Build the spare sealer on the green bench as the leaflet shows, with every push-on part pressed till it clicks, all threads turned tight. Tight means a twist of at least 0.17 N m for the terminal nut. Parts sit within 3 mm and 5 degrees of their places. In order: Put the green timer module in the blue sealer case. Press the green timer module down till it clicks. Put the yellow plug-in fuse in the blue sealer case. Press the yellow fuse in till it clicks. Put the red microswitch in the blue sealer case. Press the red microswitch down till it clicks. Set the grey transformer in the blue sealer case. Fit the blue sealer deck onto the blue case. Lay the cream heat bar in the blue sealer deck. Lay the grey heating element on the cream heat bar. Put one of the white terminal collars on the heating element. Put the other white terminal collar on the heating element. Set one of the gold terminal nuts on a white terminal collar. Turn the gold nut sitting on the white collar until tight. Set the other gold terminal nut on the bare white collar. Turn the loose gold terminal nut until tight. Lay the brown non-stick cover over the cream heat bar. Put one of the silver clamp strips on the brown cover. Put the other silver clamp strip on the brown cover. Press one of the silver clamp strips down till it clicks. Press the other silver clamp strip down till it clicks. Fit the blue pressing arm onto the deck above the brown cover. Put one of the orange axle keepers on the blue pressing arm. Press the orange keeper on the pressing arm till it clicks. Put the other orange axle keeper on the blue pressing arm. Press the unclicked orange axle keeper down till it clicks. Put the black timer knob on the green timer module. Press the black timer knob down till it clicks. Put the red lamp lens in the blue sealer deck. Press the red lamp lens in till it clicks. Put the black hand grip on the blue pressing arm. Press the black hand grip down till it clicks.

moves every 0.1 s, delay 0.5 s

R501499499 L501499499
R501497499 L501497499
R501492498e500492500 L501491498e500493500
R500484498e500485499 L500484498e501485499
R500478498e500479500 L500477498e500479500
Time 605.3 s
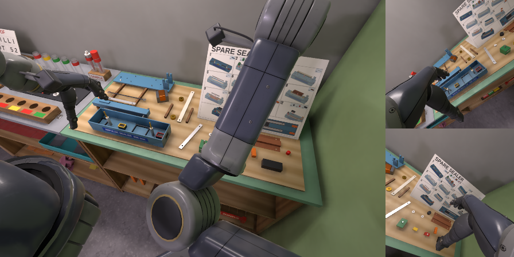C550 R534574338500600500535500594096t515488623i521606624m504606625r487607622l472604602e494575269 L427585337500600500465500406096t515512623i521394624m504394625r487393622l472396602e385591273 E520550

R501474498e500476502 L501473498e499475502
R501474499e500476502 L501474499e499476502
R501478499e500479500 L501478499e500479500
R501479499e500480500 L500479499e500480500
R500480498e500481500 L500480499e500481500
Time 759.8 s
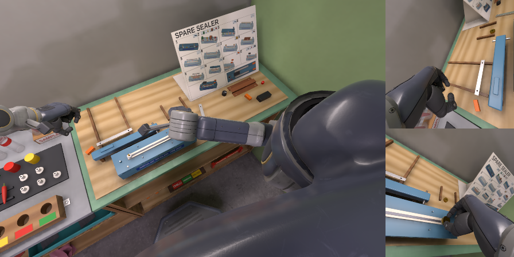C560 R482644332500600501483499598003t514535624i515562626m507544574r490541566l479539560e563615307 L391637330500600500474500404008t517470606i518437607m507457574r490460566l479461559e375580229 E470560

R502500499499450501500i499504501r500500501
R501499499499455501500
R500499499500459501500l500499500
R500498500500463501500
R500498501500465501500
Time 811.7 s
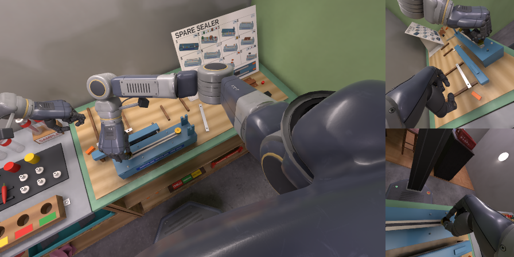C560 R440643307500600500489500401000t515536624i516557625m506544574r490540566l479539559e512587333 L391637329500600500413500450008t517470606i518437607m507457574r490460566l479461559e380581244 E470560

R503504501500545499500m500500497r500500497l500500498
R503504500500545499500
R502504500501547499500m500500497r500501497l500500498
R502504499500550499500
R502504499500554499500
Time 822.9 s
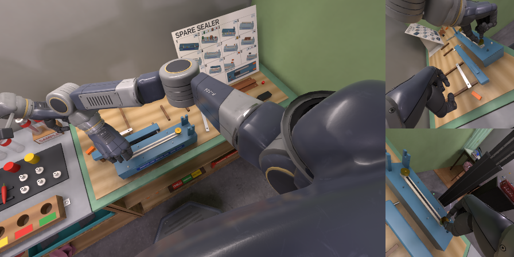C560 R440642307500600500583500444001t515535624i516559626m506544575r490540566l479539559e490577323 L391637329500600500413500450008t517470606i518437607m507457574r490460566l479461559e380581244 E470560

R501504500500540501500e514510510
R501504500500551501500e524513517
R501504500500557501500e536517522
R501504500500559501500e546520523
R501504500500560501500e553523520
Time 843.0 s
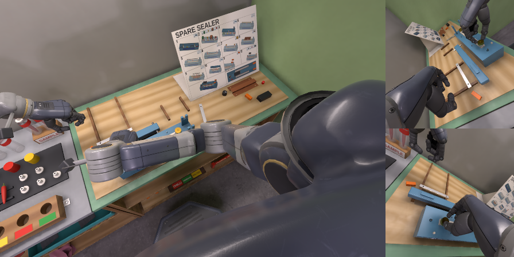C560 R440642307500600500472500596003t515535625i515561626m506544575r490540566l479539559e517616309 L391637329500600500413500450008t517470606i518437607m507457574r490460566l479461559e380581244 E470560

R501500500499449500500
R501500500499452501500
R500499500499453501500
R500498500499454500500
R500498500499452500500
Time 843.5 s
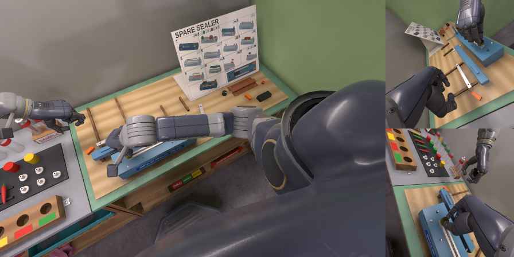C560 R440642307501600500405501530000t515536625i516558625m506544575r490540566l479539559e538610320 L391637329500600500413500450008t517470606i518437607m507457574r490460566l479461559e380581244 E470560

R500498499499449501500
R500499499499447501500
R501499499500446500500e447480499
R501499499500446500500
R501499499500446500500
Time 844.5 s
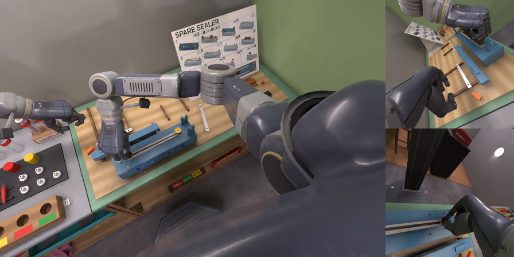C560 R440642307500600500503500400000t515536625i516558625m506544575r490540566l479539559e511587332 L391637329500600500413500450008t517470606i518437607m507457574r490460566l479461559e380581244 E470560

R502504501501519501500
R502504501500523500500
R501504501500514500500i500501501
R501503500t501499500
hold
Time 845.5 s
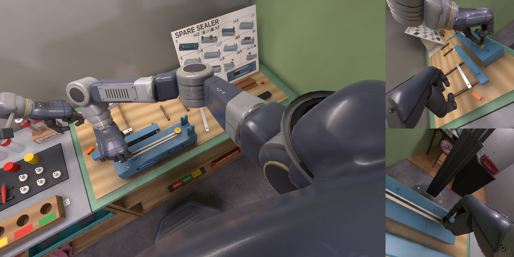C560 R440644307500600500543500410000t514536624i516558626m506544575r490540566l479539559e500584328 L391637329500600500413500450008t517470606i518437607m507457574r490460566l479461559e380581244 E470560

R501504501501554500500i499503501e553521502
R500504501500554500500e549518498
R500504501500553500500e543518494
R501504501500551500500t501498501e535526484
R501504501500549500500t501499501e526529479
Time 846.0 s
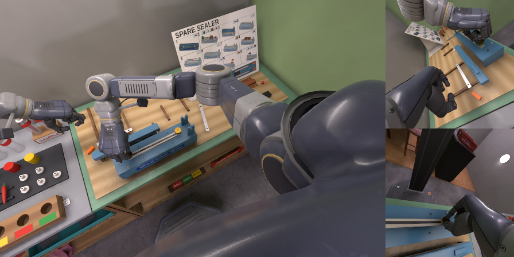C560 R440644307500600500493500400000t515536624i516557625m506544575r490540566l479539559e514588332 L391637329500600500413500450008t517470606i518437607m507457574r490460566l479461559e380581244 E470560

R501504502501549500500e516528477
R501504502501551500500i499503501e506530474
R501504502501553500500e495532470
R501504502500549501500t502500500e486527471
R501504501500541500500
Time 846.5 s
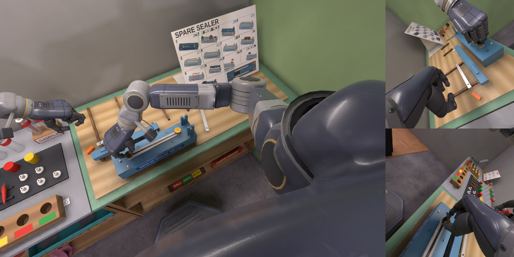C560 R440644307501600500414501449001t515535624i516558625m506544575r490540566l479539559e537599330 L391637329500600500413500450008t517470606i518437607m507457574r490460566l479461559e380581245 E470560

R503508500500527500500
R504515500501512500500t501500499
R506517500500509499500
R506518500499516498500
R505518499498525497500t500501500i499503501
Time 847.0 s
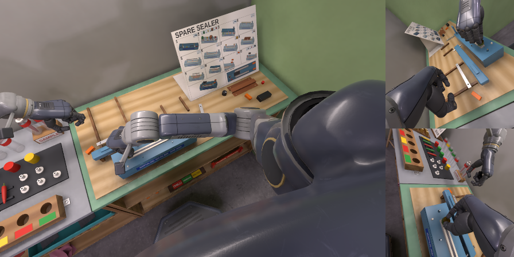C560 R440644307500600500407500537001t515534625i516558625m506544575r490540566l479539559e538614317 L391637329500600500413500450008t517470606i518437607m507457574r490460566l479461559e380581245 E470560

R505517499498532497500e476506488
R505517498498536497500e471503489
R505517498498537497500e469501488
R506517498497534497500i499504502e472500488
R506517497497528497500e479500490
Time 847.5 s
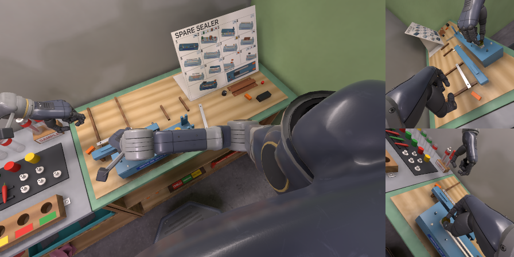C560 R440644308497600501425497566001t516535624i516558625m506544575r490540566l479539559e534619311 L391637330500600500413500450008t517470606i518437607m507457574r490460566l479461559e380581245 E470560

R506517497498519497500
Rt502501501
R507517497497503498500
Ri498505501
Ri497504501
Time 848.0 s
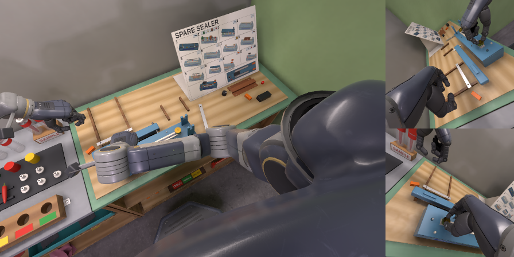C560 R440644308497600502476497597001t514535624i516558625m506544575r490540566l479539559e518619307 L391637330500600500413500450008t517470606i518437607m507457574r490460566l479461559e380581245 E470560

R505511499t503499501
R503500501
R502495501498495498500t503498500
R501495501499485500500i498503500
R501496499500474501500t499499500i500498499
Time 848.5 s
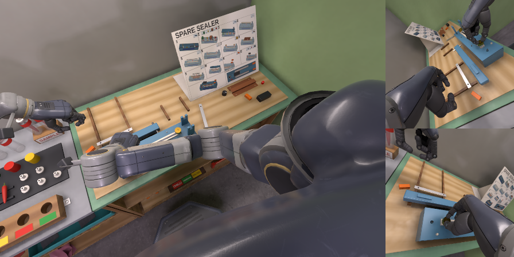C560 R440644308497600502492497600000t514537624i517558626m506544575r490540566l479539559e513618305 L391637330500600500413500450008t517470606i518437607m507457574r490460566l479461559e380581245 E470560

R501498499500465501500t498500500i500497499e531502511
R501499499500461500500
R501499500500460500500i500498499
R501500500500464500500e531496510
R501501500500471501500
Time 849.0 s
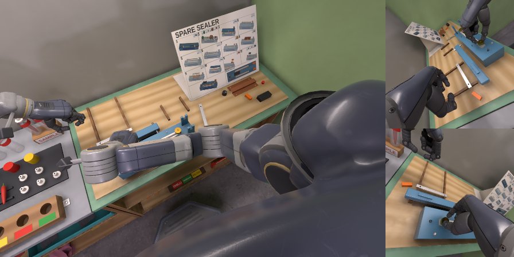C560 R440643307500600500481500598002t517536625i515562627m506544575r490540566l479539559e515618306 L391637329500600500413500450008t517470606i518437607m507457574r490460566l479461559e380581244 E470560

R503509499500481501500
R505519498
R505518498499504500500
R504518498499513498500t500499500
R503518499499521497500e488509489
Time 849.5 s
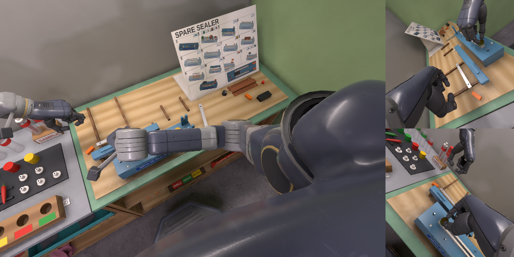C560 R440642307500600500423500564001t515535625i516558625m506544575r490540566l479539559e532618311 L391637329500600500413500450008t517470606i518437607m507457574r490460566l479461559e380581244 E470560

R503518499498527497500t501497500e482508489
R504518498498531497500t503497501e478507487
R505518498498532497500e475504488
R506518497498533496500t506498502e474502489
R506518497498533496500t508497502i499500501e473500490
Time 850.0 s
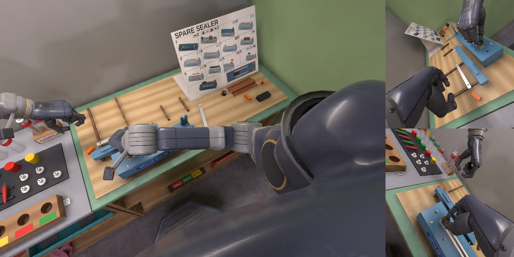C560 R440644308497600501418497556000t514537624i516560625m506544575r490540566l479539559e536620310 L391637330500600500413500450008t517470606i518437607m507457574r490460566l479461559e379581245 E470560

R506517496498529497500t509497502
R506517496498524497500t510496502i499501502
R507518496498517497500t510496501i499502501
hold
R507518495t509497501
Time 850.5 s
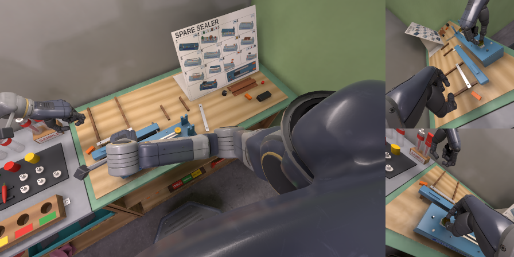C560 R440644308497600501458498591000t510536623i516557625m506544575r490540566l479539559e523620306 L391637330500600500413500450008t517470606i518437607m507457574r490460566l479461559e380581245 E470560

Ri498503501
Rt508495502i498504501
R507512496t508485501i496514500
R508504497t508479501i496520500
R507495499t504477500i496521499
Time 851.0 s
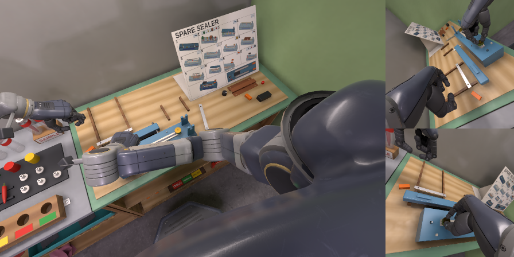C560 R440644308497600502491498600000t514536624i517557625m506544575r490540566l479539559e514619304 L391637330500600500413500450008t517470606i518437607m507457574r490460566l479461559e380581245 E470560

R505485501t495493499i497518499
R503478501500500501500t493503500i500501500e495506483
R515482510500499500500t493506500i501494501e509517470
R532488524500498499500t497505500i502492501e527517480
R541490533501497500500
R543491535501496500500
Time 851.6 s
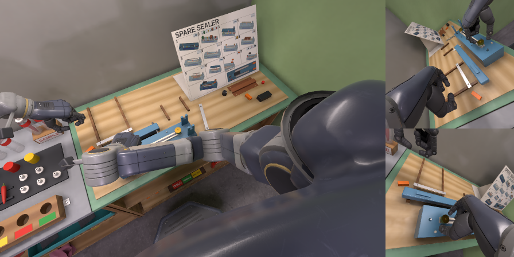C560 R442643307500600500492500600025t523518625i514574626m506544575r490540566l479539559e514619303 L391637329500600500413500450008t517470606i518437607m507457574r490460566l479461559e380581244 E470560

R542492535500495500500
R541492534500495500500i500499500
R541493534501496500500
R542494534501496499500
R542495534500496499500
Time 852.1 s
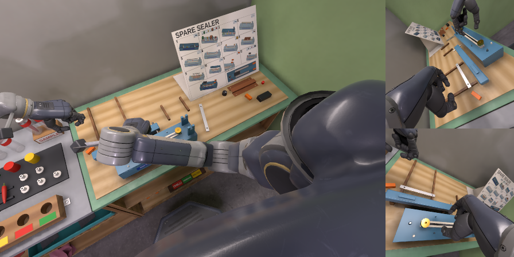C560 R453635316500600500488500599021t516522625i515573626m506544575r490540566l479539559e523625295 L391637329500600500413500450008t517470606i518437607m507457574r490460566l479461559e380581244 E470560

R542497534500495500500
R542498535501495500500
R542499535501496500500e510500501
R542499534500496500500e510498507
R542499534500496500500
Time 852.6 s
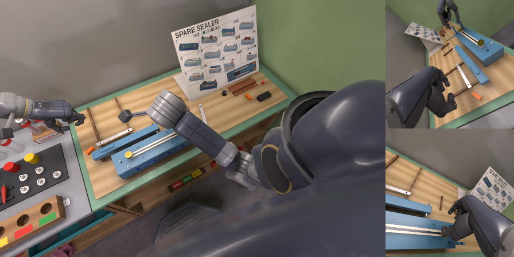C560 R475631336500600500480500598020t516522624i515572626m506544575r490540566l479539559e537629286 L391637329500600500413500450008t517470606i518437607m507457574r490460566l479461559e380581244 E470560

R541501535501495500500
R541502534501495500500
R540504533500496500500
R539507532500496499500
R537511530501496499500
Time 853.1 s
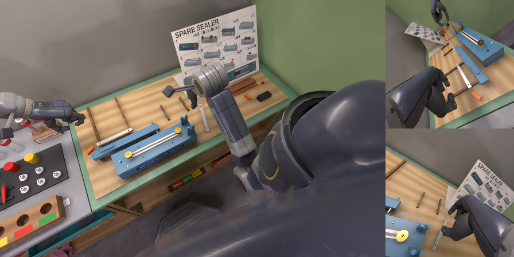C560 R498630355500600499472500596020t516522624i515572626m506544575r490540566l479539559e542630284 L391637329500600500413500450008t517470606i518437607m507457574r490460566l479461559e380581244 E470560

R535513529501497500500
R534516527501497500500
R532519526500497500500
R530521524500497500500e513492511
R529521523501497500500
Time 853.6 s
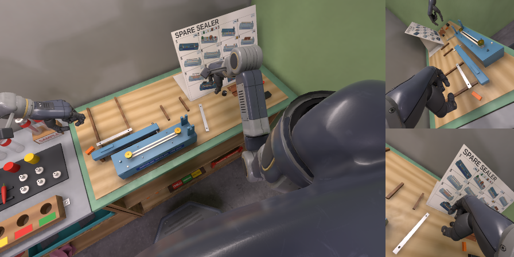C560 R520632373500600499463501593020t516522624i515572626m506544575r490540566l479539559e547627291 L391637329500600500413500450008t517470606i518437607m507457574r490460566l479461559e380581244 E470560

R529522523501497500500
R528522523501497500500
R528522523501497500500
R528522522500497499500
R525520520500498499500
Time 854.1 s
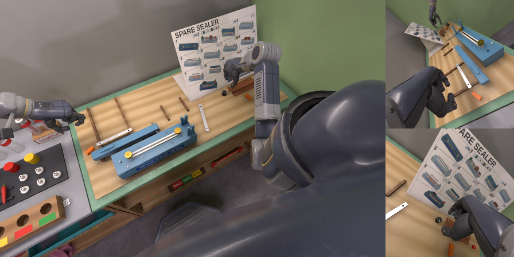C560 R538642389500600499458501591020t516522624i515572626m506544575r490540566l479539559e553623297 L391637329500600500413500450008t517470606i518437607m507457574r490460566l479461559e380581244 E470560

R521517517501498500500
R513510510
R505503503
hold
hold
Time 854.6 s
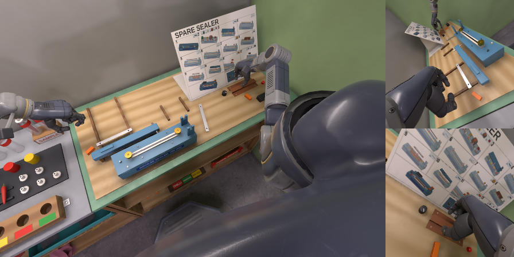C560 R554654402500600499452501588020t516522624i515572626m506544575r490540566l479539559e559617306 L391637329500600500413500450008t517470606i518437607m507457574r490460566l479461559e380581244 E470560

hold
hold
hold
R499499498
hold
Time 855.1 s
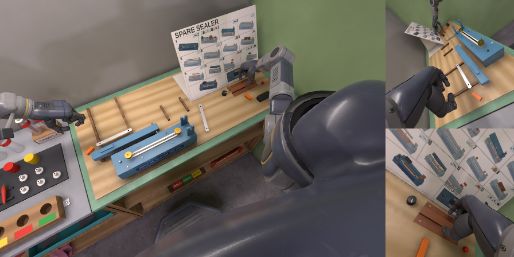C560 R560659407500600500450500587020t516522624i515572626m506544575r490540566l479539559e561613311 L391637329500600500413500450008t517470606i518437607m507457574r490460566l479461559e379581244 E470560

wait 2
R500506499
R501513499
R501514499
R501509499
R500504499
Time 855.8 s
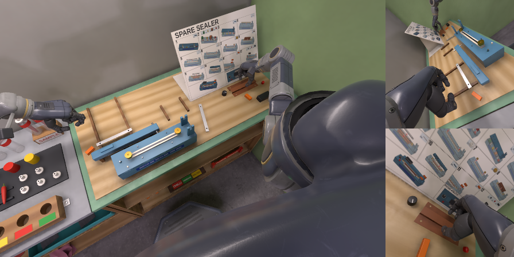C560 R560659407500600500450500587020t516522624i515572626m506544575r490540566l479539559e561613310 L391637329500600500413500450008t517470606i518437607m507457574r490460566l479461559e380581244 E470560

hold
hold
Rt500504500i500495500
Rt500505500i500494500
hold
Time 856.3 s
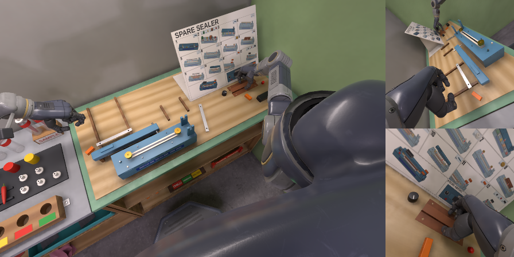C560 R560665407500600500450500587020t516522624i515572626m506544575r490540566l479539559e560613310 L391637329500600500413500450008t517470606i518437607m507457574r490460566l479461559e380581244 E470560

Rt499505500i500493500
Rt499500500i500493500
Ri500493500
Ri501492500
Ri501492500
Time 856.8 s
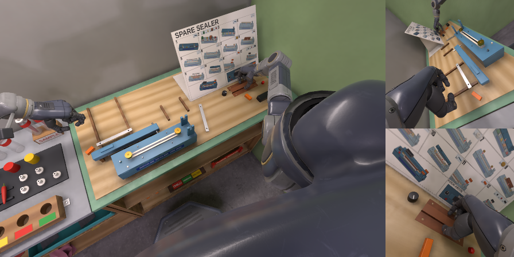C560 R560665407500600500450499587015t516526624i515569626m506544575r490540566l479539559e560613311 L391637329500600500413500450008t517470606i518437607m507457574r490460566l479461559e380581244 E470560

Ri501491499
Rt501507499i501495498m500500499
Rt501512498i501493497m500500497r500500497l501501498
hold
R500499498t501510498m500500497r500500497l501500497
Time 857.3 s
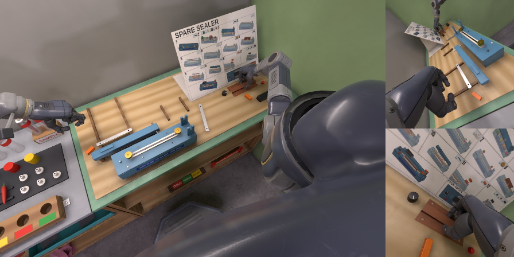C560 R560665407500600501450499587012t515525625i515561627m506544575r490540566l479539559e560613311 L391637329500600500413500450008t517470606i518437607m507457574r490460566l479461559e380581244 E470560

R500490499m500500497r500500497l500500498
R500479499m500500497l500500498
R500465499i501492497m500500497r500500497l500500498
R500455499
R500449499m500500497r500501498l500501498
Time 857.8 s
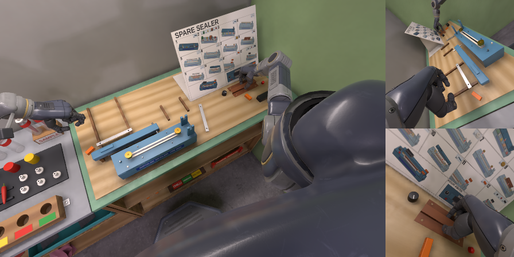C560 R560665407500600500450500587010t515526625i516559626m506544572r490540563l479540558e560613311 L391637329500600500413500450008t517470606i518437607m507457574r490460566l479461559e380581244 E470560

R499448498e510488509
R496448495
R490454489m500500498r500501499l500501498
R476471478
R465488469
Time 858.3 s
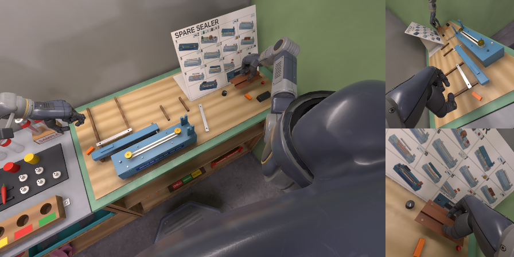C560 R560649407500600500450500587010t515526625i516559626m507544568r490540560l479539555e561612311 L391637329500600500413500450008t517470606i518437607m507457574r490460566l479461559e380581244 E470560

R460498464r500501499
R459500463
R460500463
R461500464
R461500464
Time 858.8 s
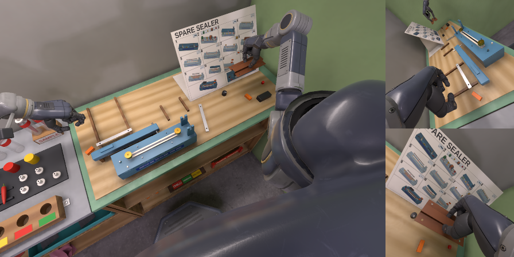C560 R553627400500600500451500587010t515526625i516559626m507544565r490541558l478541552e563610312 L391637329500600500413500450008t517470606i518437607m507457574r490460566l479461559e379581244 E470560

R460500464
R460499464e489510483
R461499464
R462500464
R461500464
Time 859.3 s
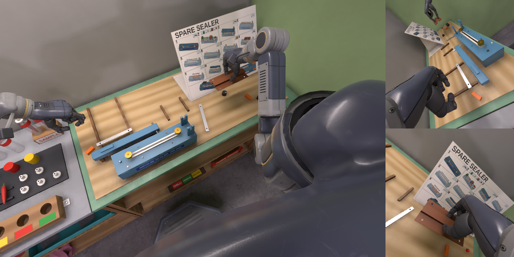C560 R531627381500600501451500587010t515526625i516559626m507544565r490542557l478541552e555622300 L391637329500600500413500450008t517470606i518437607m507457574r490460566l479461559e380581244 E470560

R460499464
R461499464
R461500464
R461500464
R461500464
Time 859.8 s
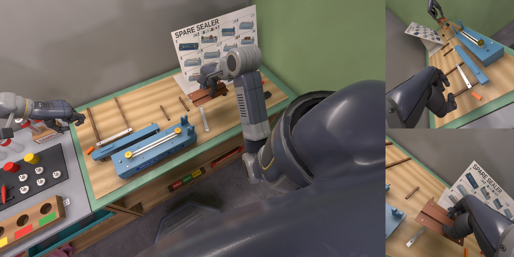C560 R509627362500600500451500587010t515526625i516559626m507544565r490542557l478541552e547628289 L391637329500600500413500450008t517470606i518437607m507457574r490460566l479461559e380581244 E470560

R462500465
R462500465
R461500464e491496518
R462503465
R466508468
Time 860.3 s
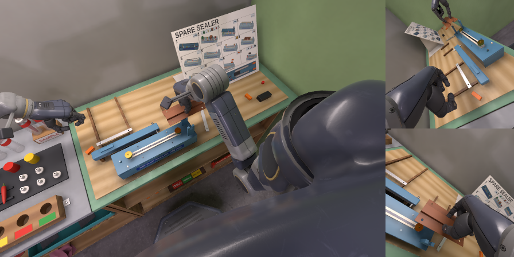C560 R487627342500600500451500587010t515526625i516559626m507544565r490542557l478541552e541630283 L391637329500600500413500450008t517470606i518437607m507457574r490460566l479461559e380581244 E470560

R478521479
R491534490
R499536496
R501530499
R501517500
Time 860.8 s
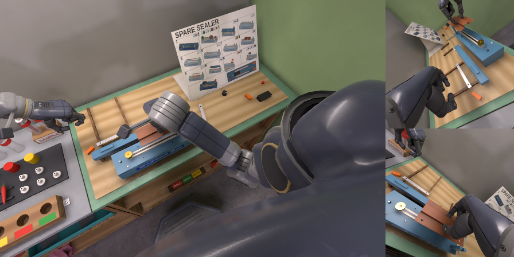C560 R466628324500600501451500587010t515526625i516559626m507544565r490542557l478541552e537629288 L391637329500600500413500450008t517470606i518437607m507457574r490460566l479461559e380581244 E470560

hold
hold
hold
hold
hold
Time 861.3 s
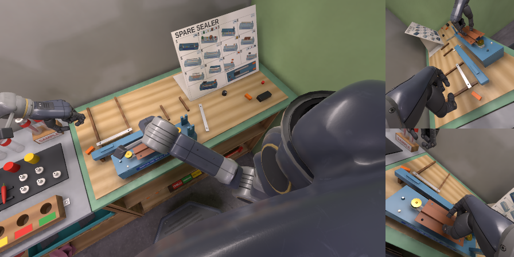C560 R461644319500600500451500587010t515526625i516559626m507544565r490542557l478541552e539631276 L391637329500600500413500450008t517470606i518437607m507457574r490460566l479461559e380581244 E470560

R502499500
hold
R502500500
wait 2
R501499499
R501502500
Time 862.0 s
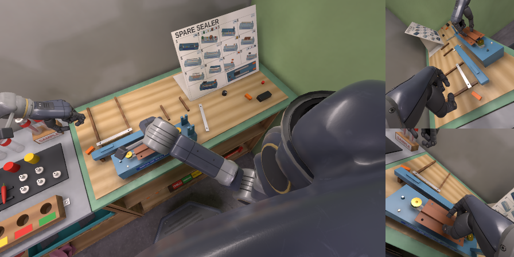C560 R461644320500600500451500587010t515526625i516559626m507544565r490542557l478541552e539631274 L391637329500600500413500450008t517470606i518437607m507457574r490460566l479461559e380581244 E470560

R500507501499501501500
R500510502
R501508501500500501500
R501505500
hold
hold
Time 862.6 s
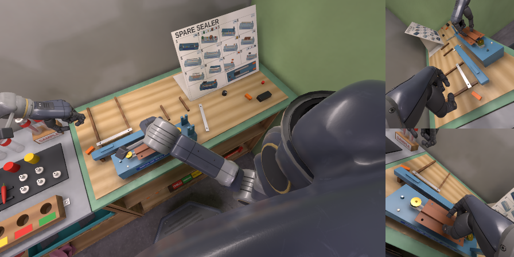C560 R461645320500600500450500587010t515526625i516559626m507544565r490542557l478541552e539631273 L391637329500600500413500450008t517470606i518437607m507457574r490460566l479461559e380581244 E470560

hold
R501502499
R501504499
hold
hold
